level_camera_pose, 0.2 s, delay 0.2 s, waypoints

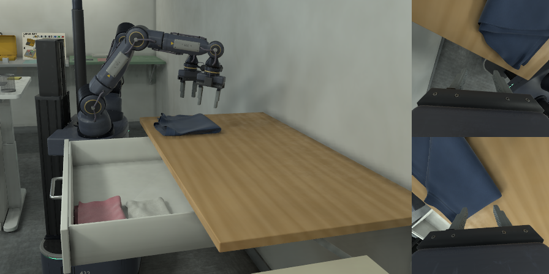R 17 361 1729, -11 99 -2, 96 10 -27, 60. L -76 386 2041, -8 100 -3, -76 -8 -65, 60. Base. Camera 1354, 1 28 96, 100 -3 0
R504590682489599498596510473060 L481597760492600497424492435060 B500500500

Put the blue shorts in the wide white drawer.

R508597685486599496599514502060 L490600745487599495414487452060 B501500500
